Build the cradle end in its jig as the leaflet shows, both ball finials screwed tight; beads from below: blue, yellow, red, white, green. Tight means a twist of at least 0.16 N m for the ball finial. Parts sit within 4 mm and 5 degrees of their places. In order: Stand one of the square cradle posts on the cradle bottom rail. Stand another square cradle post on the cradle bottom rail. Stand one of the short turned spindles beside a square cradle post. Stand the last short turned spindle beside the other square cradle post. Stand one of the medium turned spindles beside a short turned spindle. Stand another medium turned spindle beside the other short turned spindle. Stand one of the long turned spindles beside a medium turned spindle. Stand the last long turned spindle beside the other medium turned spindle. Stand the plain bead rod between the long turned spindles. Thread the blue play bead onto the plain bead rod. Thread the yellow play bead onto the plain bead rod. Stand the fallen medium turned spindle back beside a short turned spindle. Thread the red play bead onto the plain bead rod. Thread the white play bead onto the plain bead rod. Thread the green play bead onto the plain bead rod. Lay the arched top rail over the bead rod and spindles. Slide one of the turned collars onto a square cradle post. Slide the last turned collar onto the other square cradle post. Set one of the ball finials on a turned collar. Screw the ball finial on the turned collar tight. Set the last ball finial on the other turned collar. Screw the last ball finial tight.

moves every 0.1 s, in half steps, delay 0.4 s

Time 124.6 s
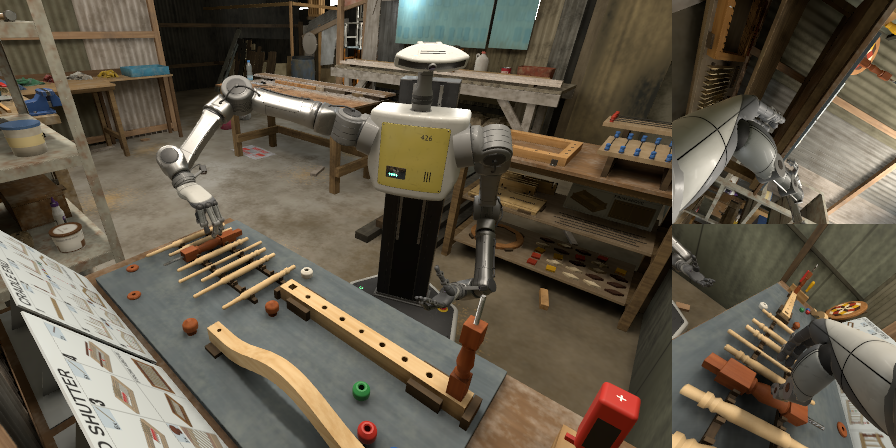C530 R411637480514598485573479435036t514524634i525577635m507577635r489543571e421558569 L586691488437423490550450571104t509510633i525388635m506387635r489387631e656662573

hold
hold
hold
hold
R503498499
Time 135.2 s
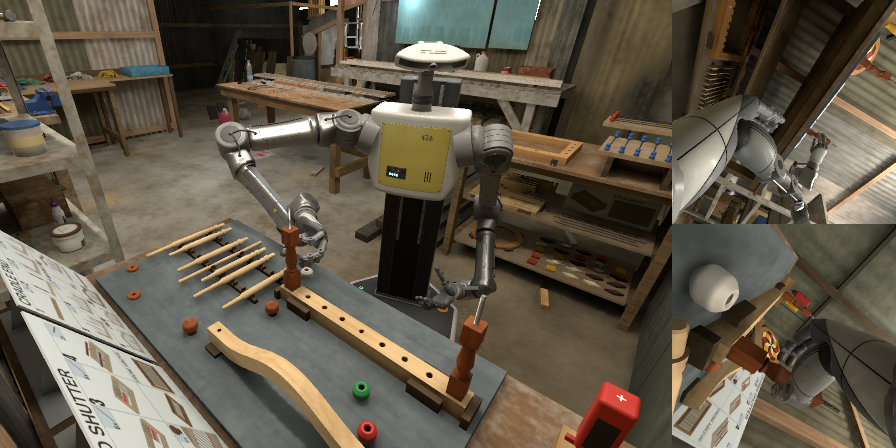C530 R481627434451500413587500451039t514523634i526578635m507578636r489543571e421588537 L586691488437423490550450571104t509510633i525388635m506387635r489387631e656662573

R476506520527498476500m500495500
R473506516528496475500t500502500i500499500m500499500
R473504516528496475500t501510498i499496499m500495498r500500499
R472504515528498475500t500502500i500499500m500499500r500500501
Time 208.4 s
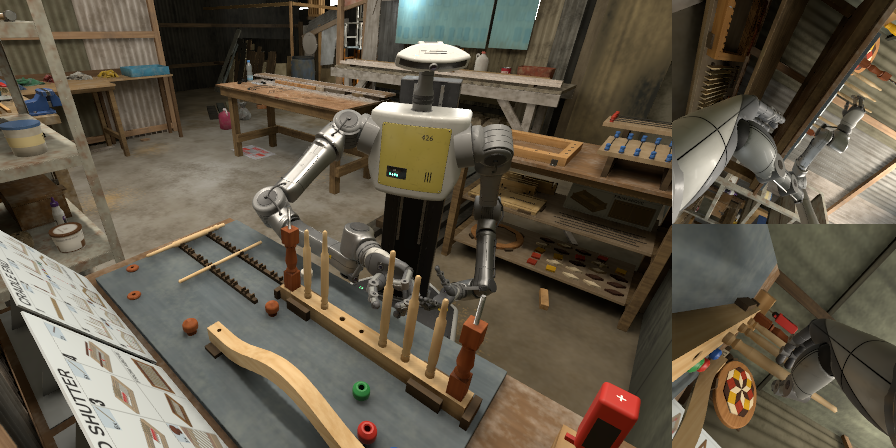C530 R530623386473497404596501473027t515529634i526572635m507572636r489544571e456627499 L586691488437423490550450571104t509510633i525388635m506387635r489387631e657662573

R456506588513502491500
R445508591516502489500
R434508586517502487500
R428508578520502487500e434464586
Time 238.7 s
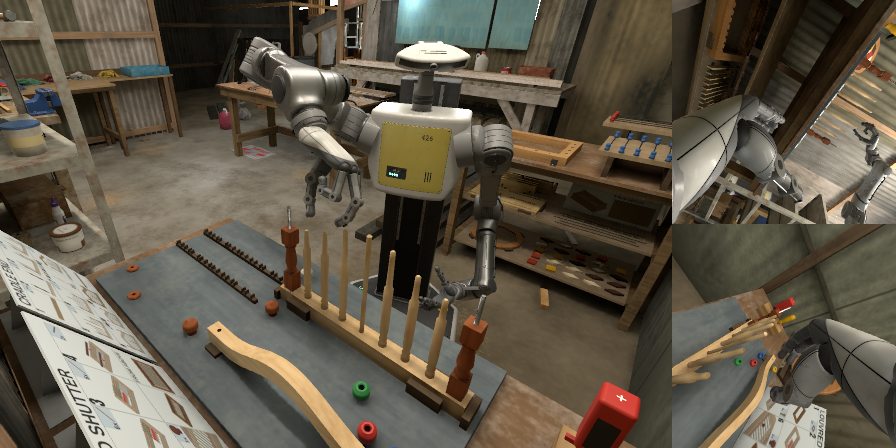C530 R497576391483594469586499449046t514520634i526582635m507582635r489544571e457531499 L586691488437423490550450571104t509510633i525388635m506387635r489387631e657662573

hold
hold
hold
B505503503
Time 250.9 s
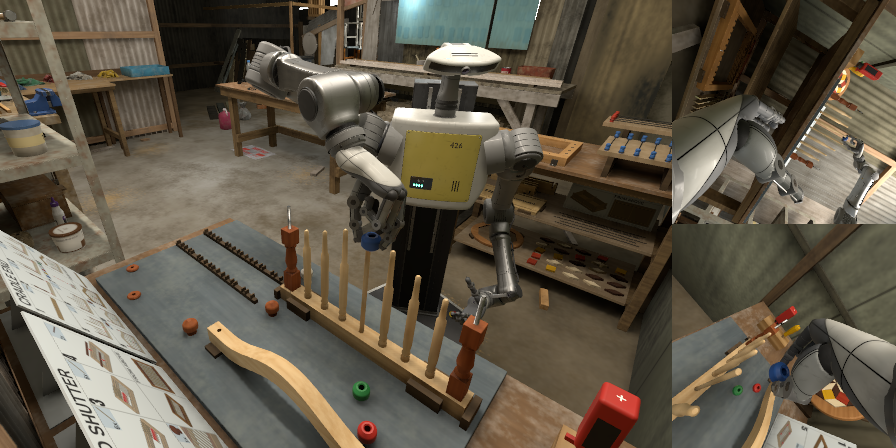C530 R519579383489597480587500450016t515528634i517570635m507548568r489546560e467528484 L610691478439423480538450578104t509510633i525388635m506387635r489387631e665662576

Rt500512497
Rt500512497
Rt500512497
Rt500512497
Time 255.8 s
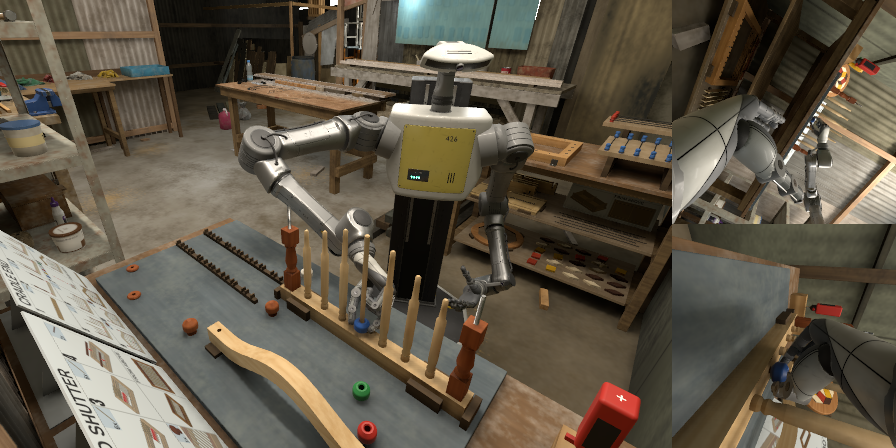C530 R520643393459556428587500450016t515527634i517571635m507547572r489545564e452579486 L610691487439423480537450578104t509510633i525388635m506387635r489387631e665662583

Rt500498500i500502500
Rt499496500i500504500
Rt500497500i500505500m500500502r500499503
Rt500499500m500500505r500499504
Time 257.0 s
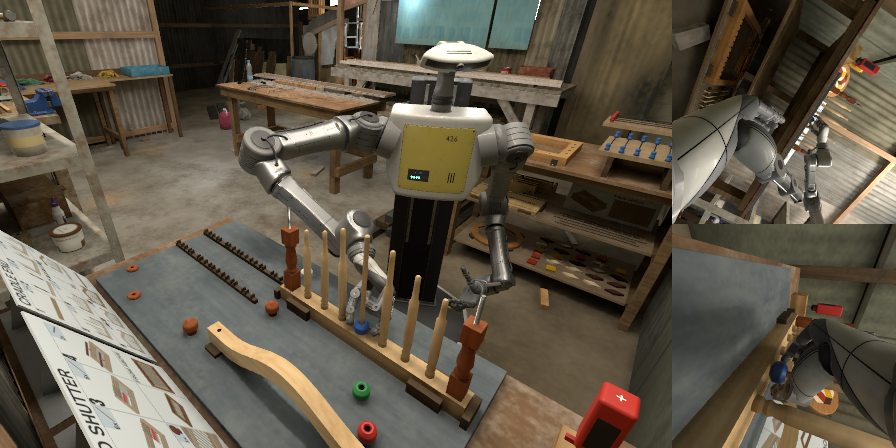C530 R520643393459556428587500450024t514523634i517579636m507547577r489544569e452579486 L610691487439423480538450578104t509510633i525388635m506387635r489387631e665662583

R518424521505506496500t500498500i500501500
R510404504506510494500t499496500i499503500
R503390492504512493500m499500501
R500386488504512493500t500498500i500502500e514414511
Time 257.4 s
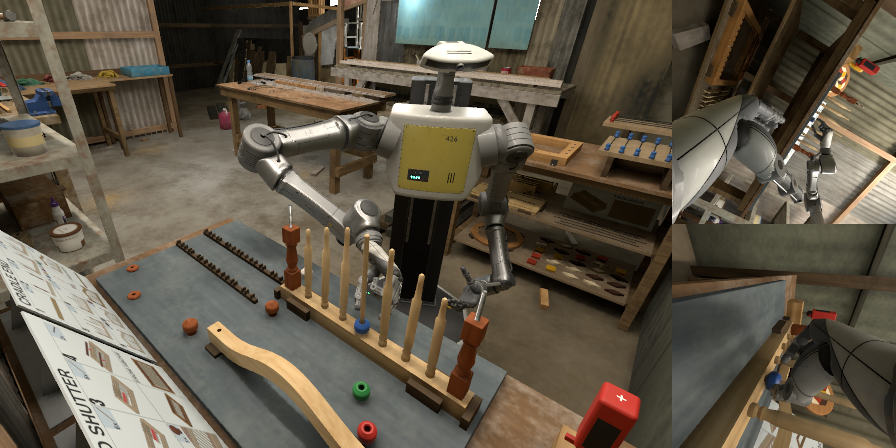C530 R525636402458556428586499449024t514523634i517579636m507547579r489544570e452574487 L610691487439423480538450578104t509510633i525388635m506387635r489387631e666662583

R500386488504512493500m500500501e518412513
R500386488504512493500e517416518
R500388488504512493500
R495394485504514493500
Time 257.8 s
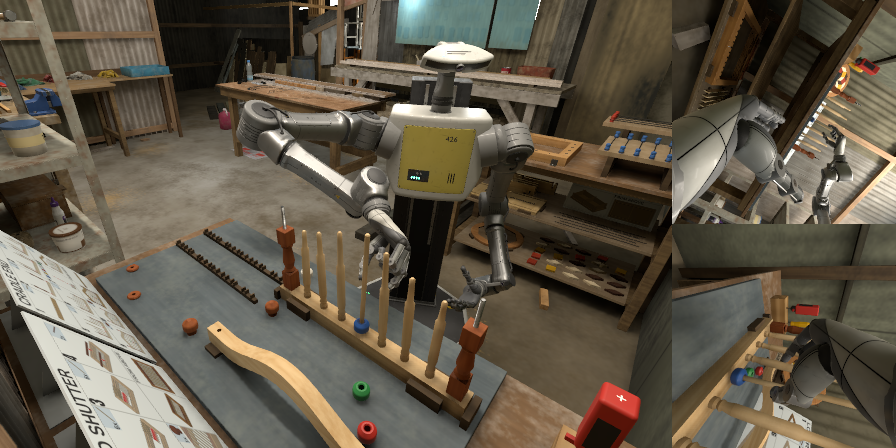C530 R526614401456561434582497442029t513519634i516582636m506547580r489544571e454557489 L610691487439423480538450578104t509510633i525388635m506387635r489387631e666662583

R487402483505516492500
R471422479506518490500
R455442474507522488500e512464515
R436464467508526486500
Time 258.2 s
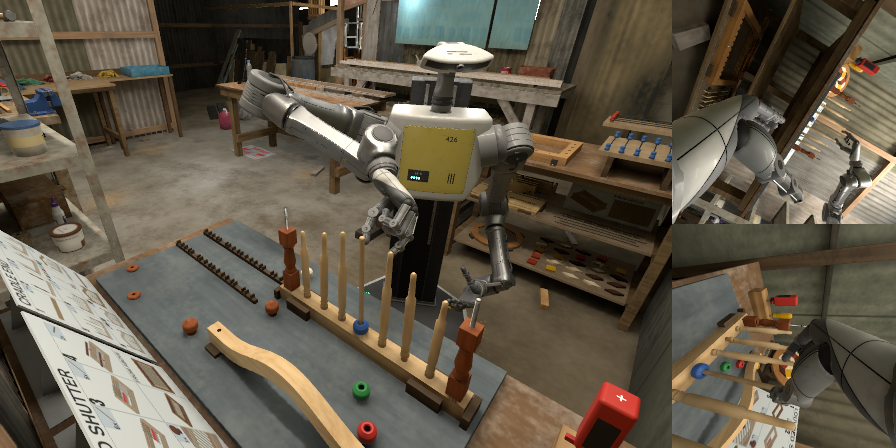C530 R526590398454566441576494435029t513519634i516582636m507547580r489544571e458540493 L610691487439423480538450578104t509510633i525388635m506387635r489387631e666662583

R423480464510530485500
R416492461511532483500
R411496461511532483500
R411496461511532483500e505500492
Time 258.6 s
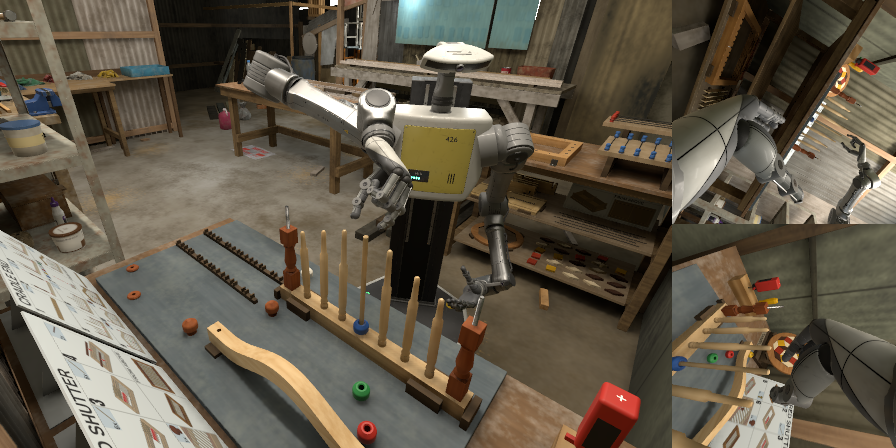C530 R516577392451574453563492423029t513519634i516582636m507547580r489544571e460532496 L610691487439423480538450578104t509510633i525388635m506387635r489387631e666662583

R411496461511532483500e511500486
R410496460511532483500e513506480
R410498460511532483500e515510472
R413498462510530485500e521510466
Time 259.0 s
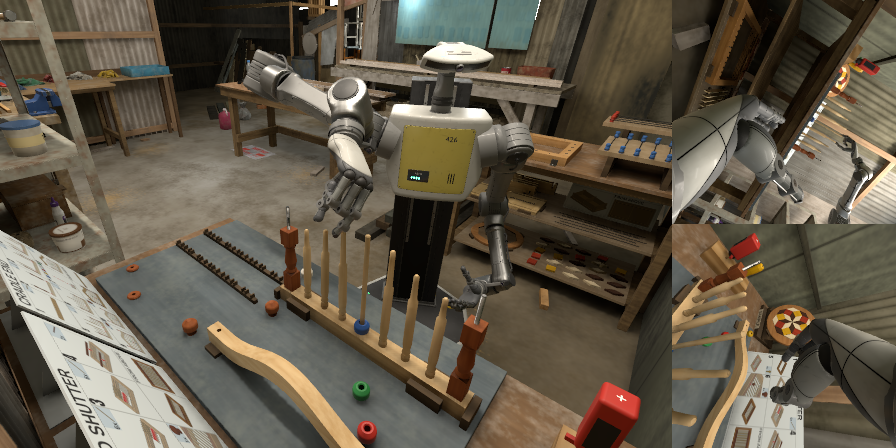C530 R496577384453584472542493409029t513519634i516582636m507547580r489544571e461533495 L610691487439423480537450578104t509510633i525388635m506387635r489387631e666662583

R418498465510528488500
R439498473506522490500
R463498484503514495500
R482496496501506498500
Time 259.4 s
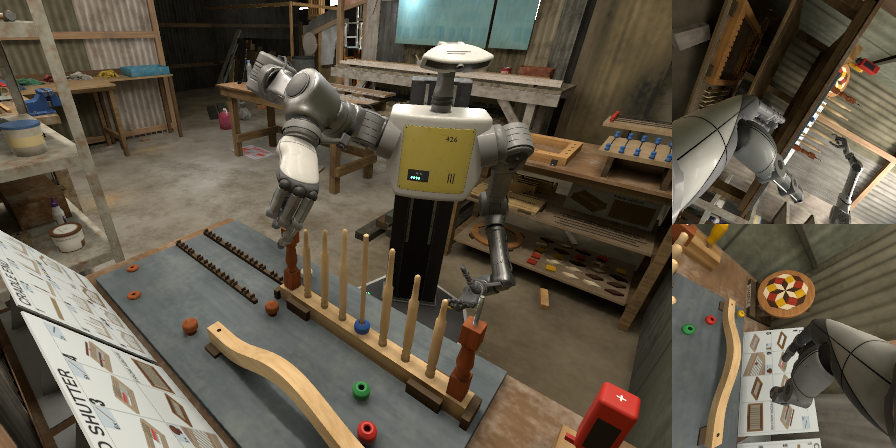C530 R477577376461592490519497402029t513519634i516582636m507547580r489544571e464534490 L610691487439423480537450578104t509510633i525388635m506387635r489387631e666662583

R496496500500502500500
hold
hold
hold
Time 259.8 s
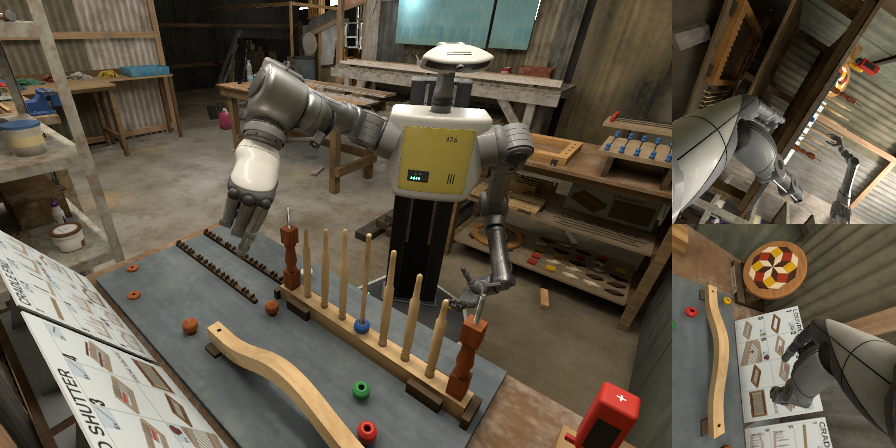C530 R467577372466594498507500400029t513519634i516582636m507547580r489544571e467536485 L610691487439423480538450578104t509510633i525388635m506387635r489387631e666662583

hold
R502498504
hold
hold
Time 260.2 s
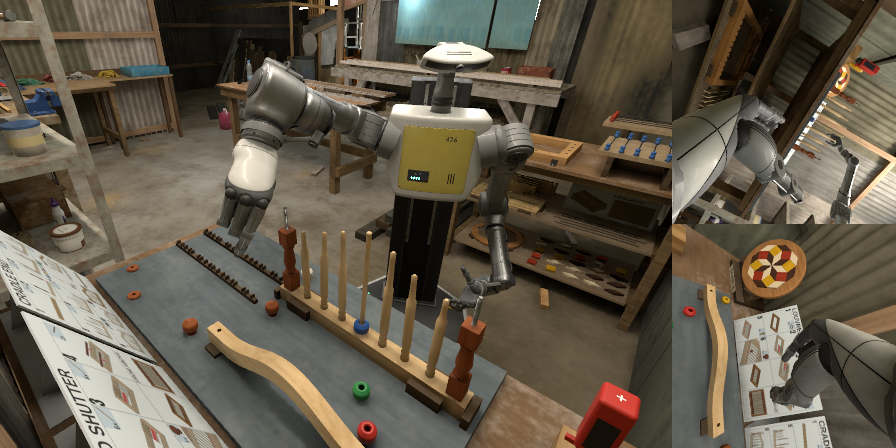C530 R467577372466594498507500400029t513519634i516582636m507547580r489544571e467536485 L610691487439423480538450578104t509510633i525388635m506387635r489387631e666662583

hold
hold
R515498507498496503500t500501500i500499500
R531498515496490507500t500503500i500496499m500500499
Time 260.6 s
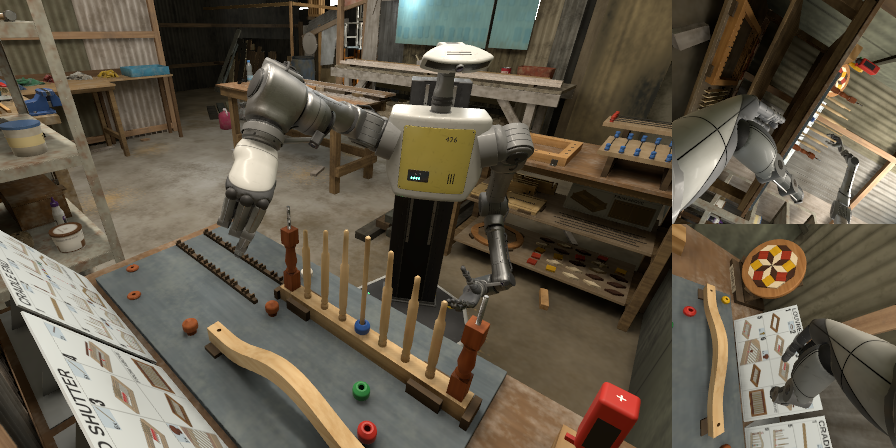C530 R467577372466594498507500400029t513519634i516582636m507547580r489544571e467536485 L610691487439423480538450578104t509510633i525388635m506387635r489387631e666662583

R556498528494482510500t500505500i500494499m500500497r500500498
R575498538490474515500t500501500i499500500m499500500r500500501
R589500542489470517500t500499500i500502500m500500501e483484532
R591500543489468517500
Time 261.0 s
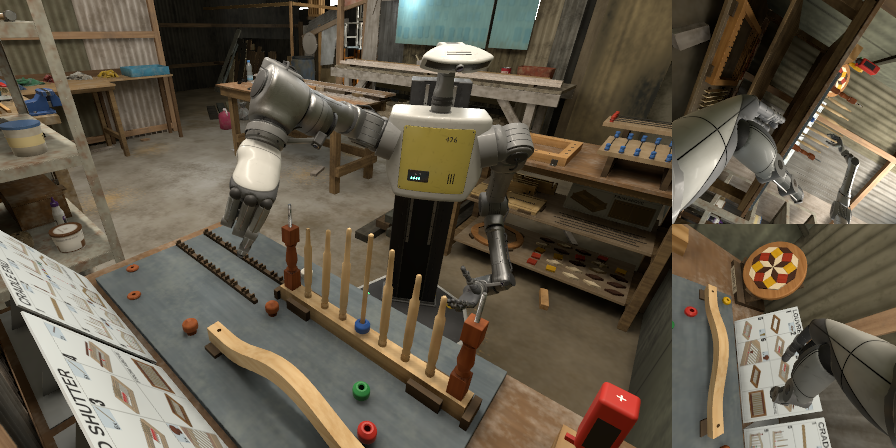C530 R470577373464593495511499401027t514520634i517581635m507547580r489544571e466535487 L610691487439423480538450578104t509510633i525388635m506387635r489387631e666662583

R593500544489468517500i500501500
R593502544489468517500
R591502543489468517500
R591504543489468517500e500494504
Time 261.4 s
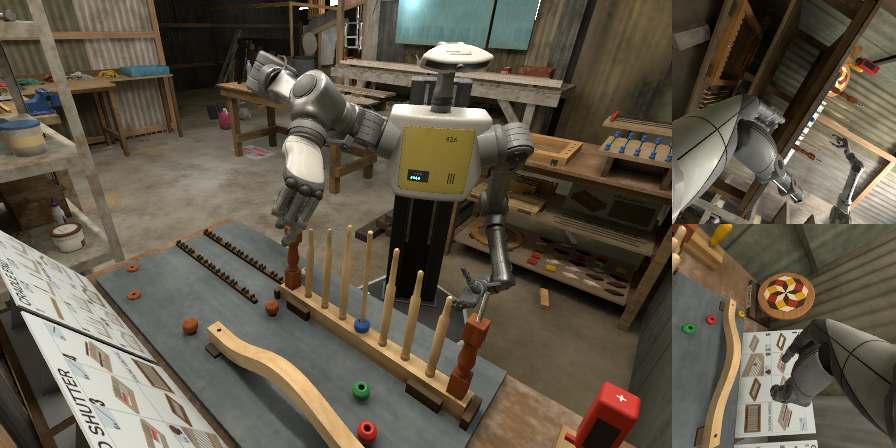C530 R488576381455587479532494405026t514521634i516580635m507547580r489544572e462532494 L610691487439423480538450578104t509510633i525388635m506387635r489387631e666662583

R588506541489468517500
R583510540489470517500
R571526537492472514500
R555546532494476513500
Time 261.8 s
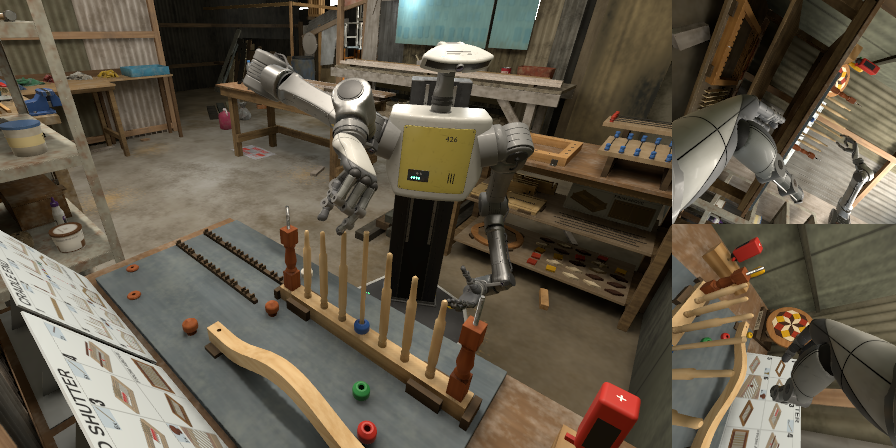C530 R508577389451577460555492417027t514521634i516581635m507547580r489544572e460532496 L610691487439423480538450578104t509510633i525388635m506387635r489387631e666662583

R536570525493480512500
R521588520494484510500e484554480
R507600519496486507500e483562482
R501606517496488507500e480572483
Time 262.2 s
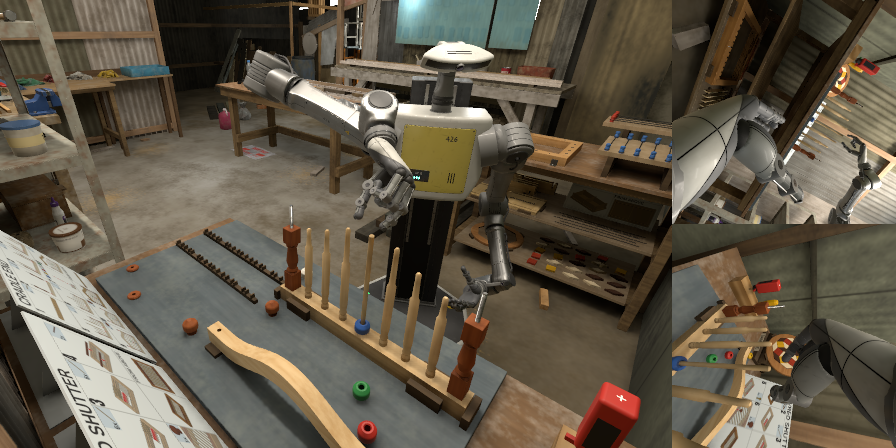C530 R523582396452568445572494430027t514521634i516581635m507547580r489544572e460535494 L610691487439423480538450578104t509510633i525388635m506387635r489387631e666662583

R499612516496488507500e481580481
R500612514496488507500e486582482
R502610515496488507500e485584486
R500608514496488507500e488586490
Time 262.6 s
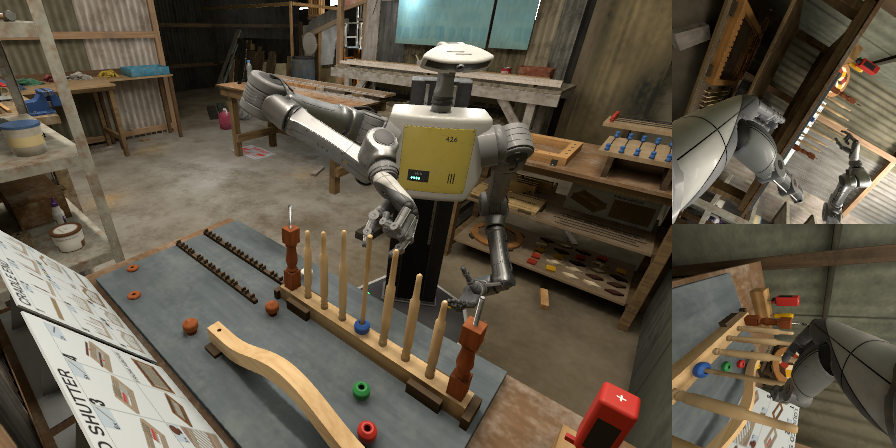C530 R526603400454562437579496439027t514521634i516581635m507547580r489544572e456548490 L610691487439423480538450578104t509510633i525388635m506387635r489387631e666662583

R495598504497488505500e489576495
R488582490497490505500e495562497
R479558470
R473534457
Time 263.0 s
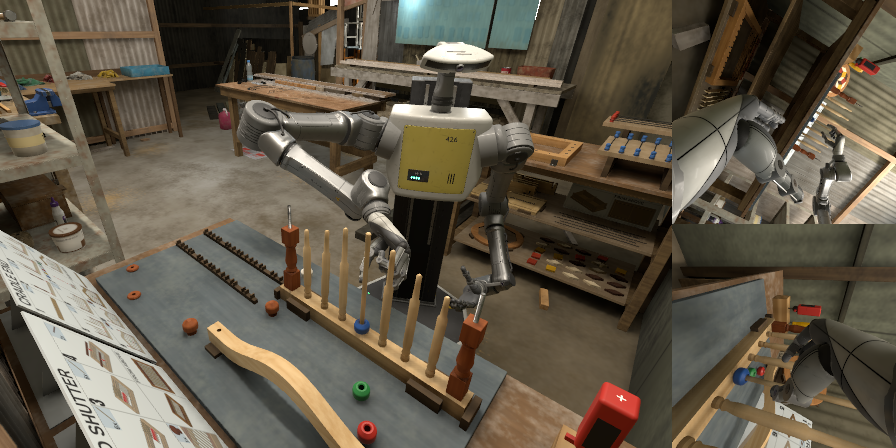C530 R526628402457558431584499446027t514521634i516581635m507547580r489544572e453567487 L610691487439423480537450578104t509510633i525388635m506387635r489387631e666662583

R475516461
R484506473
R493502489
R498498499497500501500
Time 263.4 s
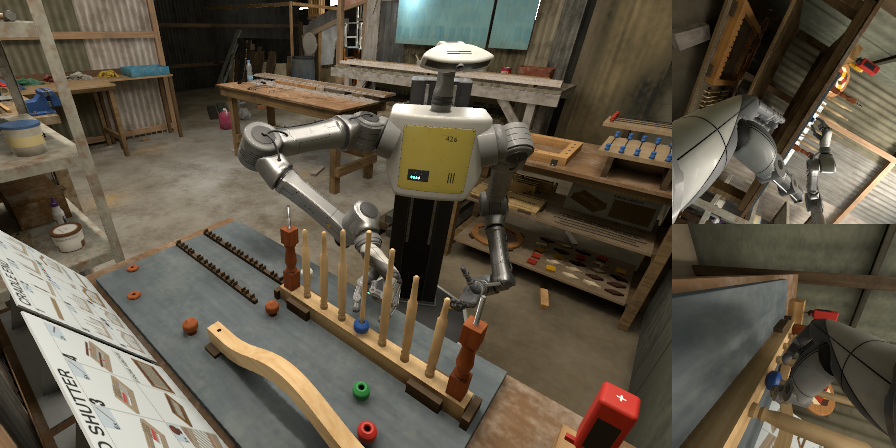C530 R522642396459556428587500450027t514521634i516581635m507547580r489544572e453577486 L610691487439423480537450578104t509510633i525388635m506387635r489387631e666662583

R501498503496500502500t500499500
R502500504496500502500
R502506504496500502500t500498500
R501512503
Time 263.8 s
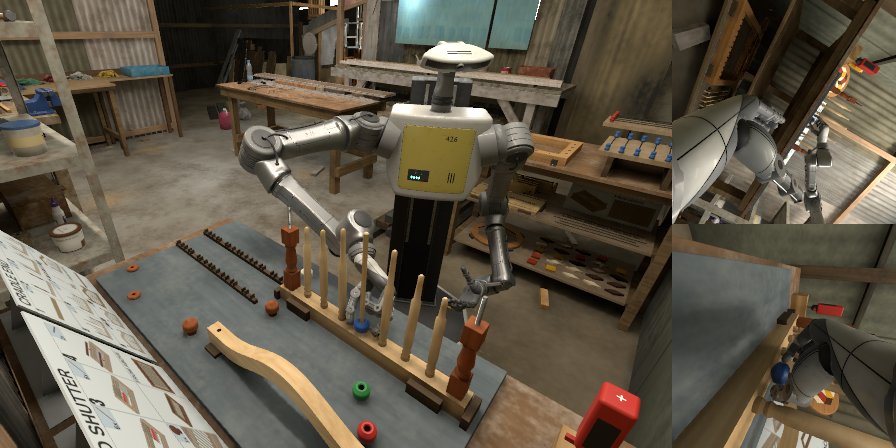C530 R520643393459555428587500450026t514522634i516581635m507547580r489544572e453578486 L610691487439423480538450578104t509510633i525388635m506387635r489387631e666662583

R501512503
R502508501
hold
R499502502
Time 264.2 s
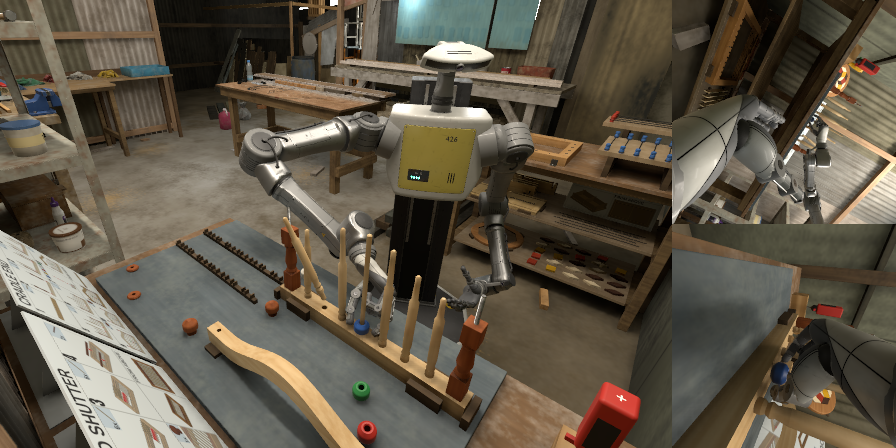C530 R520644393458553427587500450026t514521634i516581635m507547580r489544572e453581486 L610691487439423480538450578104t509510633i525388635m506387635r489387631e666662583

hold
hold
hold
Ri502499501
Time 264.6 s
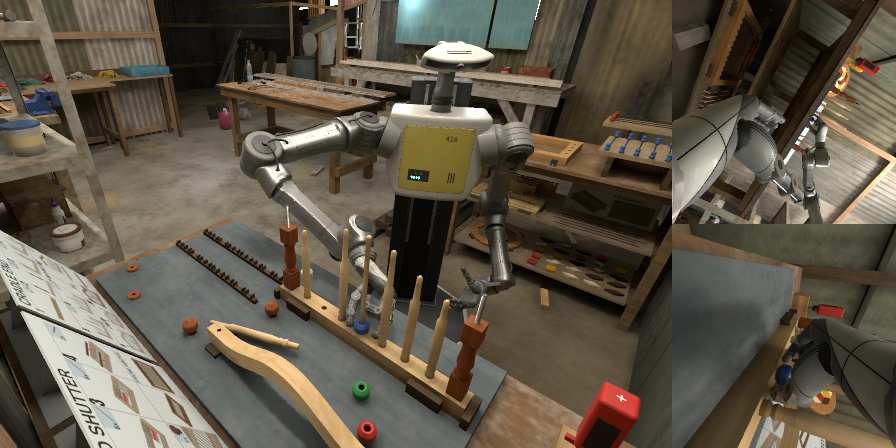C530 R520645393458553426587500450027t514521634i515581635m507547580r489544572e453582486 L610691487439423480538450578104t509510633i525388635m506387635r489387631e666662583

hold
hold
hold
Rt500499501i502499500
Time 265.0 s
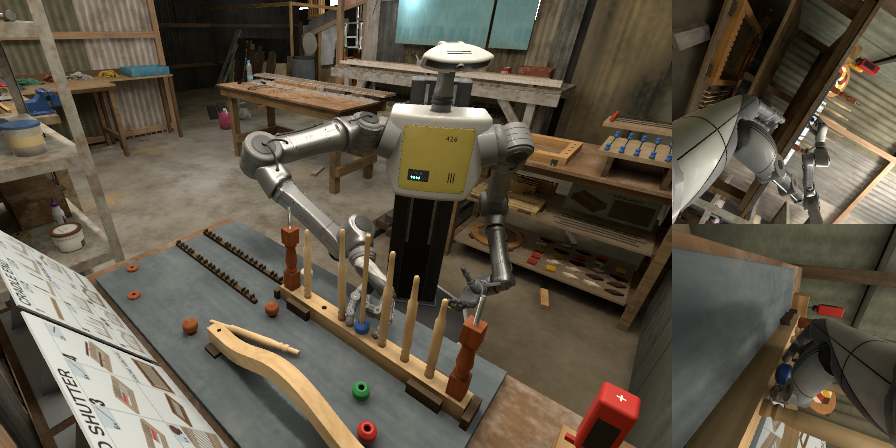C530 R520645393458553426587499450027t514521634i515581635m507547580r489544572e453582486 L610691487439423480538450578104t509510633i525388635m506387635r489387631e666662583

hold
hold
hold
Rt500500499i501499499
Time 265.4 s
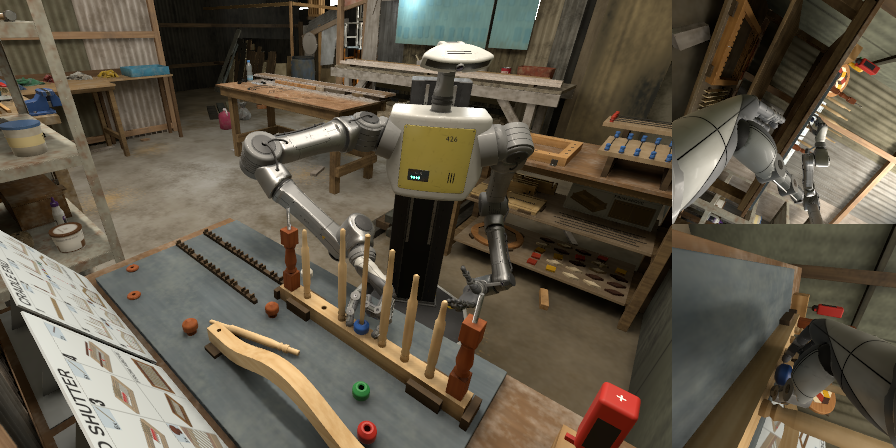C530 R520645393458553426587499450027t514521634i516581636m507547580r489544572e453582486 L610691487439423480538450578104t509510633i525388635m506387635r489387631e666662583

hold
hold
Rt500499500
hold
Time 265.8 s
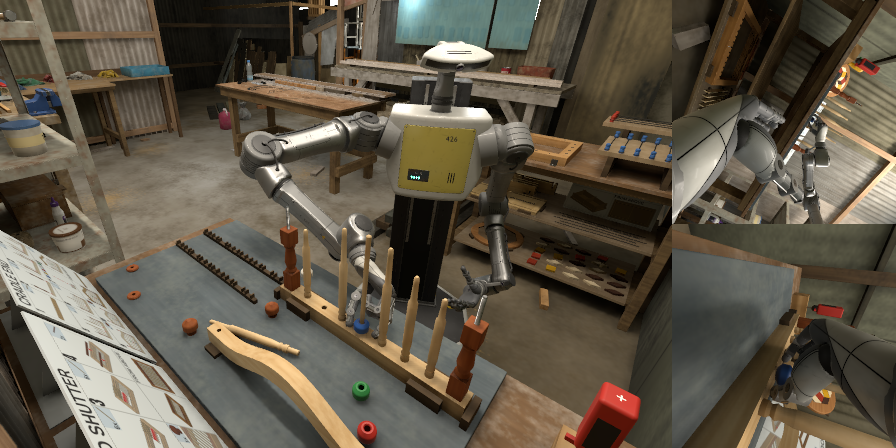C530 R520645393458553426587499450027t514521634i516581636m507547580r489544572e453582486 L610691487439423480538450578104t509510633i525388635m506387635r489387631e666662583

Ri502499501
hold
hold
R500504500i501499500
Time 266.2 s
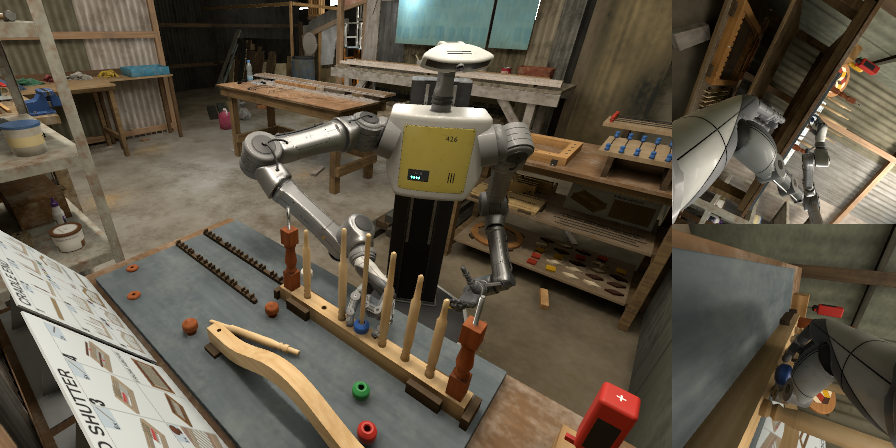C530 R520645393458553426587499450026t514521634i516581635m507547580r489544572e453582486 L610691487439423480538450578104t509510633i525388635m506387635r489387631e666662583

R502506501
R501506503i501500500
R499506502
hold
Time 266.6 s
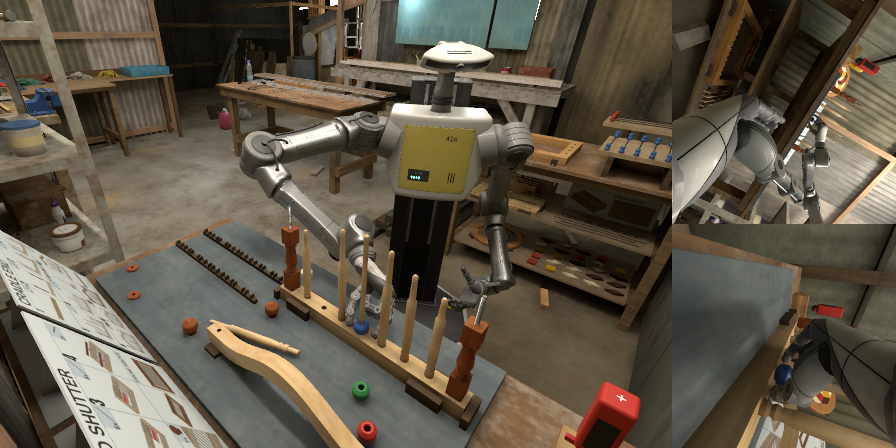C530 R520645393458553426587499450027t514521634i516580635m507547580r489544572e453582486 L610691487439423480538450578104t509510633i525388635m506387635r489387631e666662583

hold
Ri502500501
hold
hold
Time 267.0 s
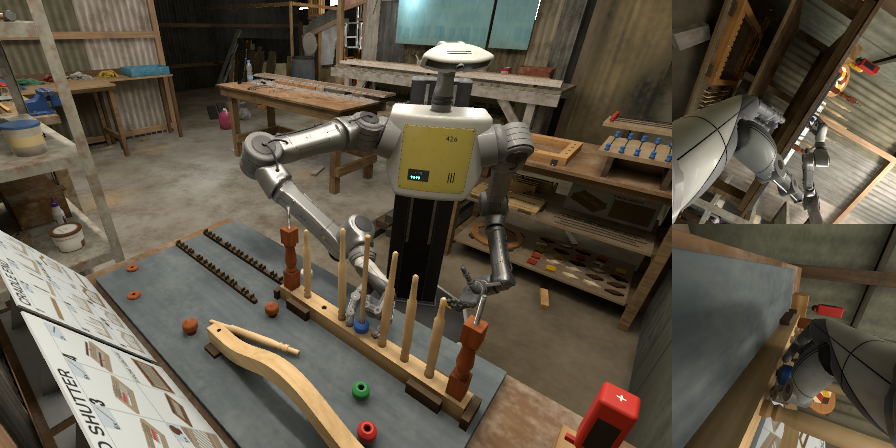C530 R520645393458553426587499450027t514521634i515581635m507547580r489544572e453582486 L610691487439423480538450578104t509510633i525388635m506387635r489387631e666662583

hold
hold
Ri503499500
Ri503498500
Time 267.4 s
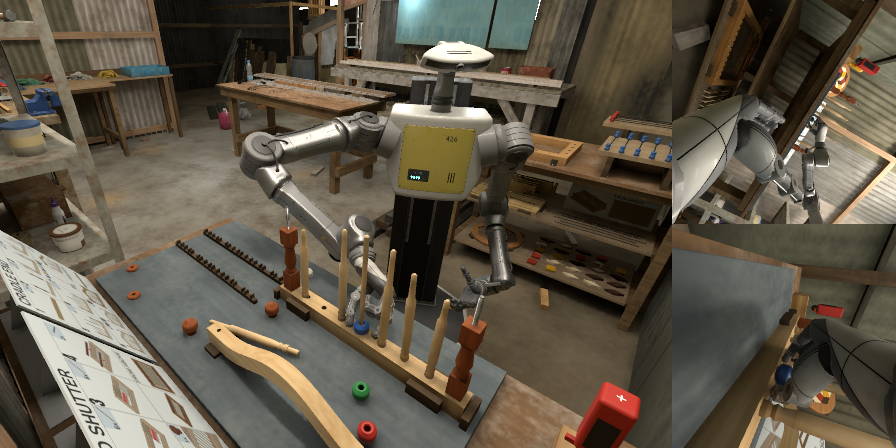C530 R520645393458553426587499450027t514521634i516581636m507547580r489544572e453582486 L610691487439423480538450578104t509510633i525388635m506387635r489387631e666662583

hold
hold
hold
hold
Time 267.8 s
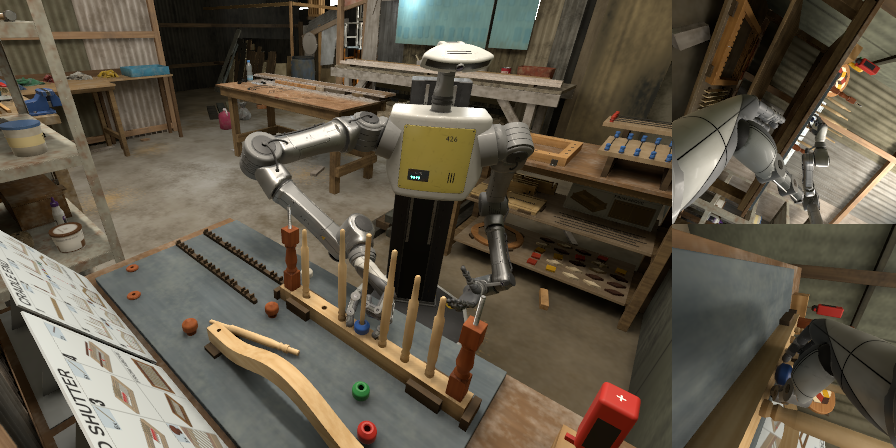C530 R520645393458553426587499450027t514521634i516582636m507547580r489544572e453582486 L610691487439423480538450578104t509510633i525388635m506387635r489387631e666662583

hold
hold
hold
Ri502499499
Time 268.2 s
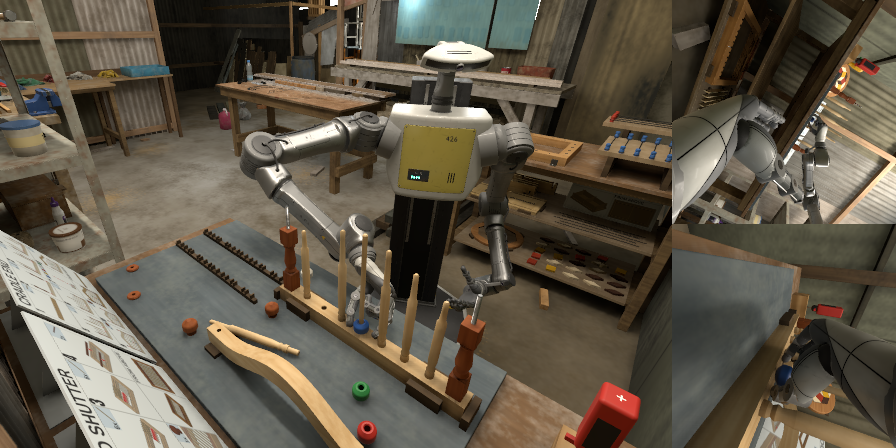C530 R520645393458553426587499450027t514521634i516581636m507547580r489544572e453582486 L610691487439423480538450578104t509510633i525388635m506387635r489387631e666662583

hold
hold
hold
Ri502498501
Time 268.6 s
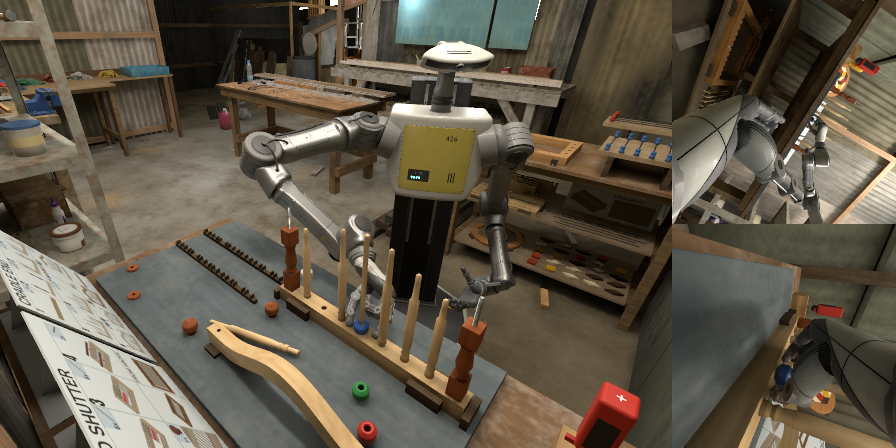C530 R520645393458553426587499450027t514521634i516581635m507547580r489544572e453582486 L610691487439423480538450578104t509510633i525388635m506387635r489387631e666662583

hold
hold
hold
R499508502
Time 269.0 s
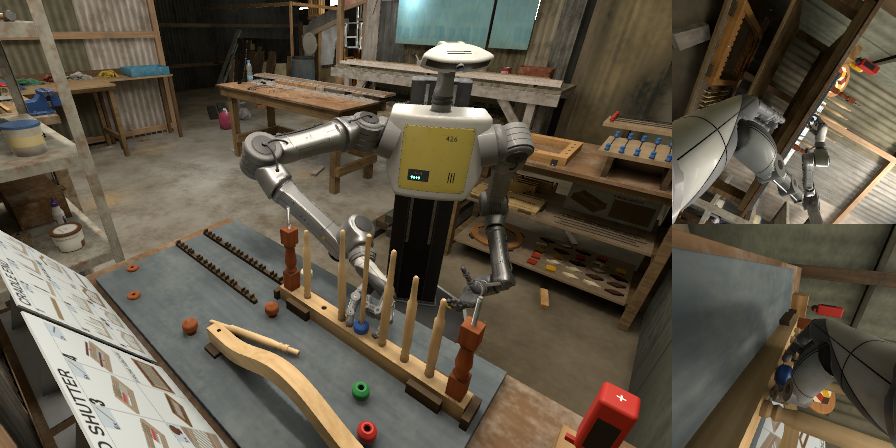C530 R520645393458553426587499450027t514521634i516581635m507547580r489544572e453582486 L610691487439423480538450578104t509510633i525388635m506387635r489387631e666662583

hold
R501510503
Ri503499501
R499510502
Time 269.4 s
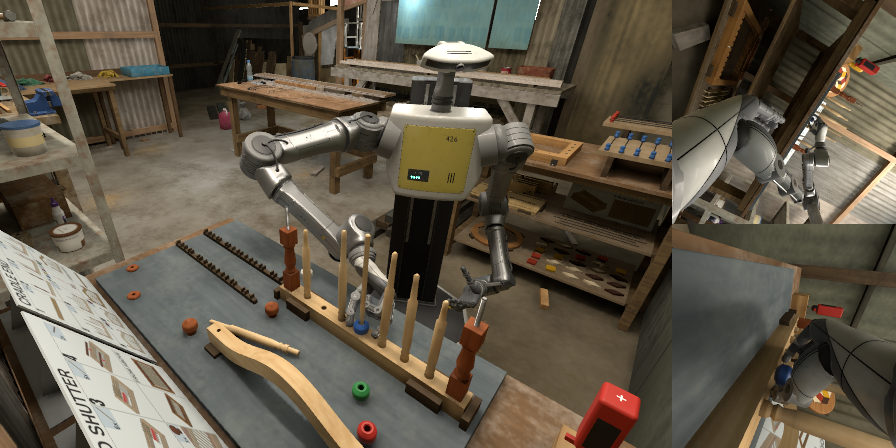C530 R520645393458553426587499450027t514521634i516580635m507547580r489544572e453582486 L610691487439423480538450578104t509510633i525388635m506387635r489387631e666662583

hold
Ri503499500
hold
hold
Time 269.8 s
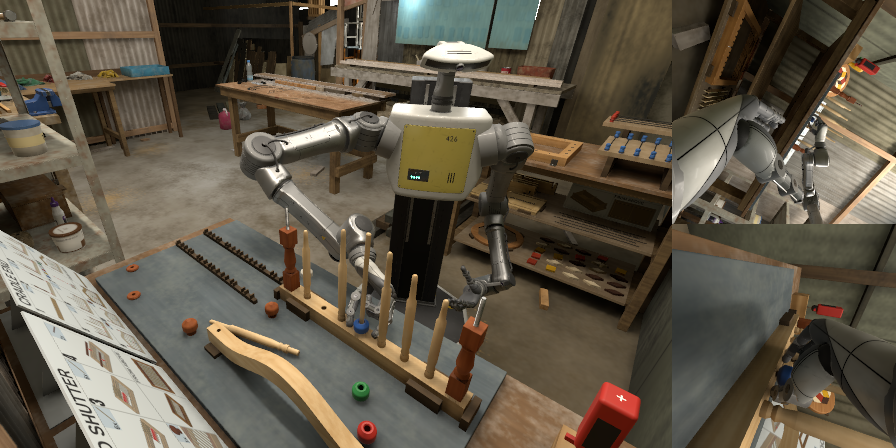C530 R520645393458552426587499450027t514521634i516581636m507547580r489544572e453583486 L610691487439423480538450578104t509510633i525388635m506387635r489387631e666662583

hold
hold
hold
hold
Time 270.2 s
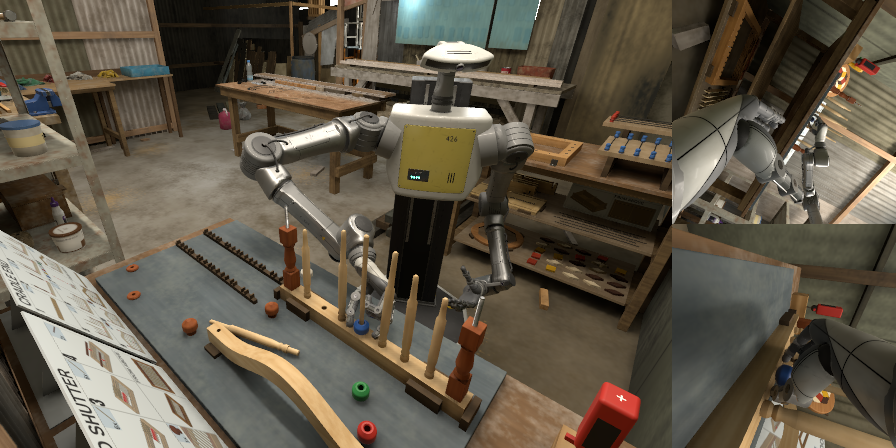C530 R520645393458552426587498450027t514521634i516581636m507547580r489544572e453583486 L610691487439423480538450578104t509510633i525388635m506387635r489387631e666662583

hold
Ri503498500
hold
hold
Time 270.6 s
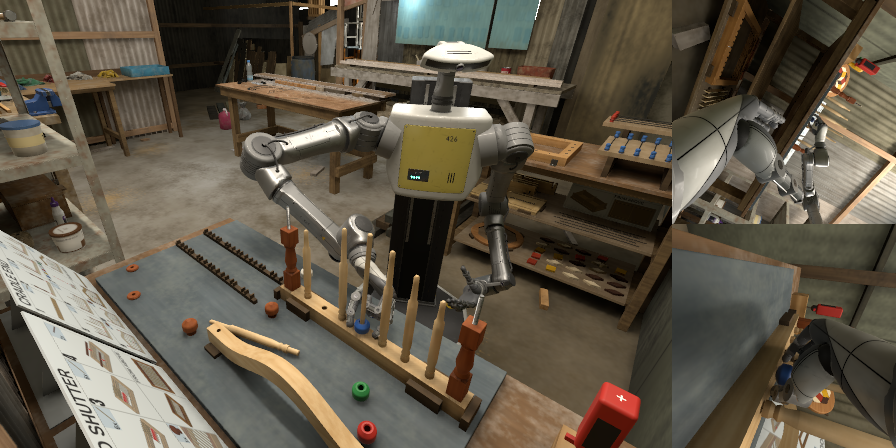C530 R520645393458552426587498450027t514521634i516581635m507547580r489544572e453583486 L610691487439423480538450578104t509510633i525388635m506387635r489387631e666662583

hold
R499510502503500502500i503498500
hold
hold
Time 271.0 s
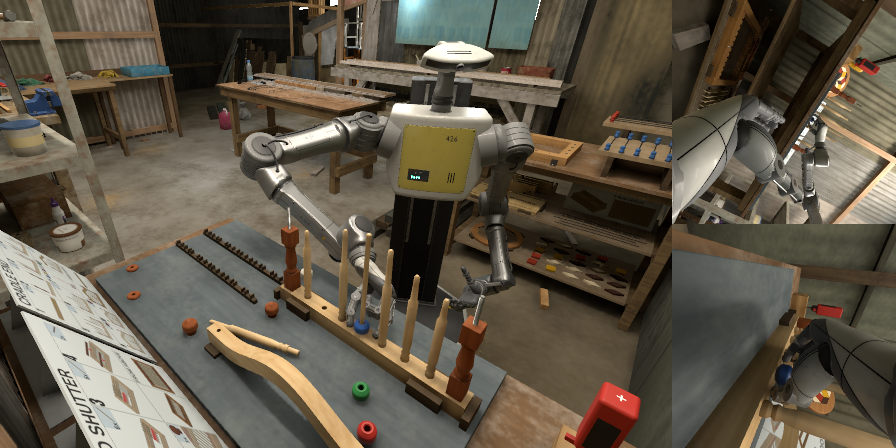C530 R520645393458552426587498450027t514521634i516581635m507547580r489544572e453583486 L610691487439423480538450578104t509510633i525388635m506387635r489387631e666662583

hold
Ri503498501
hold
hold
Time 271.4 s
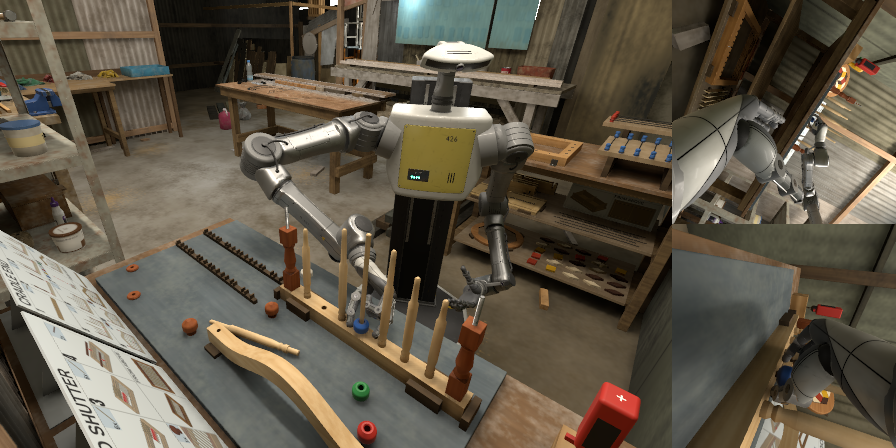C530 R520645393458552425587498450027t514521634i516581635m507547580r489544572e453583486 L610691487439423480538450578104t509510633i525388635m506387635r489387631e666662583

hold
hold
Ri504498500
R497512501
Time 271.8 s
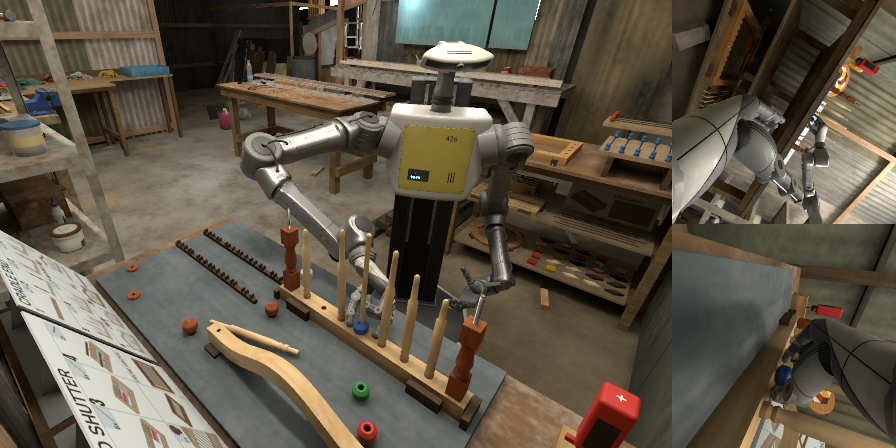C530 R520645393458552426587498450027t514521634i516581636m507547580r489544572e453583486 L610691487439423480538450578104t509510633i525388635m506387635r489387631e666662583

R497514501
Ri503498500
hold
hold
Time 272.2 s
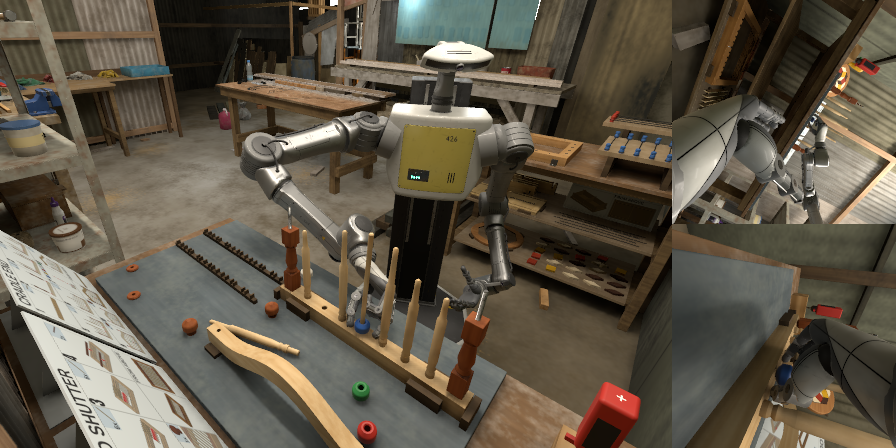C530 R520645393458552425587498450027t514521634i516580635m507547580r489544572e453583486 L610691487439423480538450578104t509510633i525388635m506387635r489387631e666662583

hold
hold
hold
hold
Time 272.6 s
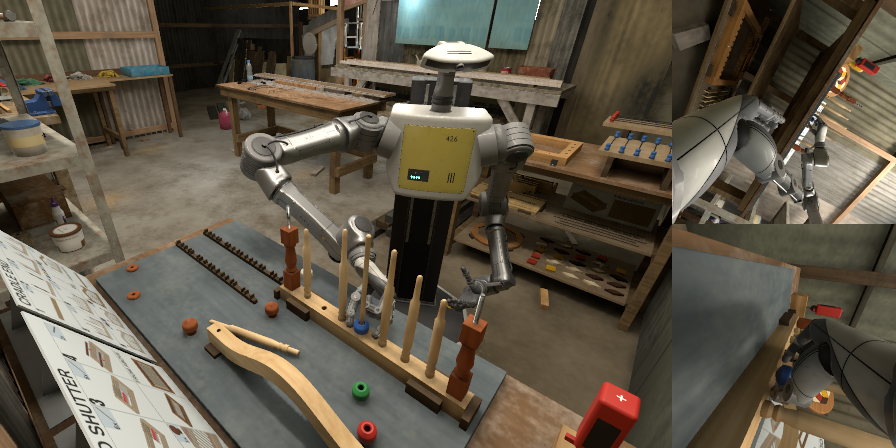C530 R520645393458552425587498450027t514521634i516580635m507547580r489544572e453583486 L610691487439423480538450578104t509510633i525388635m506387635r489387631e666662583

Ri504498501
hold
hold
Ri504499500
